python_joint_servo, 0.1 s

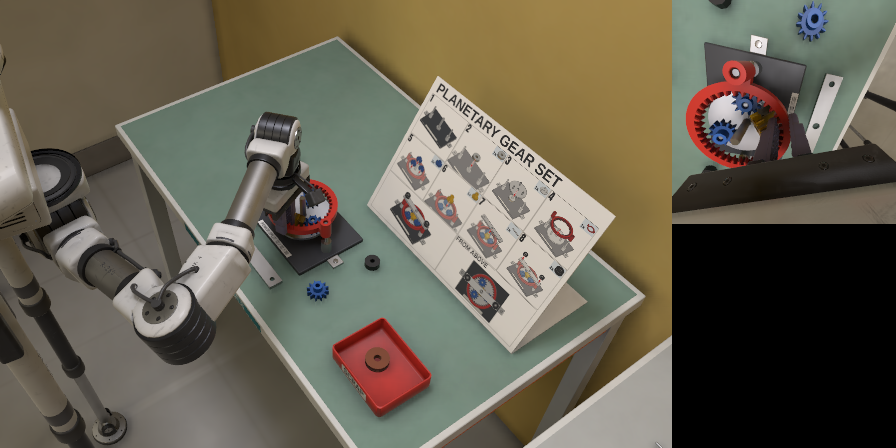R joints 77 101 -76 124 -73 96 105, 613 -90 929, 0 0 -100, -84 -55 0, 16. Torso joints 551. Base. Camera 311 -909 1932, 29 59 -76, 90 -44 0
arm.servo_j([1.348, 1.757, -1.320, 2.159, -1.277, 1.668, 1.841])
arm.gripper.move(0.016)
torso.move(0.551)
base.move(0.000, 0.000, 0.000)

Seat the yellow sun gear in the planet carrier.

arm.servo_j([1.344, 1.760, -1.316, 2.151, -1.275, 1.670, 1.837])
arm.gripper.move(0.000)
